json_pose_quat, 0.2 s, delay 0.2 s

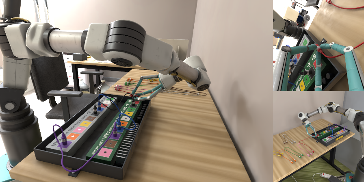R 518 -253 51, -63 56 -53, 40 -35 -85, 11, tips 0 -12 199, 11 5 199, -11 6 199. Base. Camera 187 -887 346, 44 82 -36, 89 -46 2
{"arm": {"position": [0.518, -0.253, 0.051], "rotation": [0.443, -0.797, -0.361, 0.197], "gripper": 0.011, "thumb": [0.000, -0.012, 0.199], "index": [0.011, 0.005, 0.199], "middle": [-0.011, 0.006, 0.199]}, "base": [0.000, 0.000, 0.000]}

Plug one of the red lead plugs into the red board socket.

{"arm": {"position": [0.518, -0.253, 0.047], "rotation": [0.440, -0.798, -0.360, 0.198], "gripper": 0.000, "thumb": [0.000, -0.010, 0.199], "index": [0.005, 0.005, 0.197], "middle": [-0.005, 0.005, 0.197]}}
